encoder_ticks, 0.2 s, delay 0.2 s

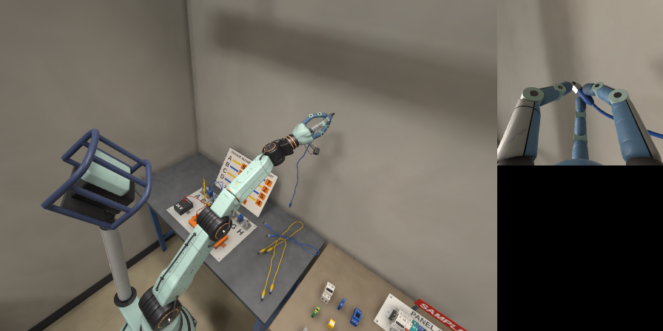R joints 3 30 28 -113 20 -27, 738 -111 781, 79 -35 49, 60 55 -57, 18, tips 0 -23 146, 13 6 146, -12 8 147. Torso joints 262. Base. Camera -92 -408 1191, 60 48 -64, 67 -74 7
2078,2394,2368,758,2280,1739,18,0,-23,146,13,6,146,-12,8,147,262,0,0,2048

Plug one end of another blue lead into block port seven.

2078,2393,2369,757,2280,1740,3,0,-22,146,4,5,142,-5,5,143,262,0,0,2048
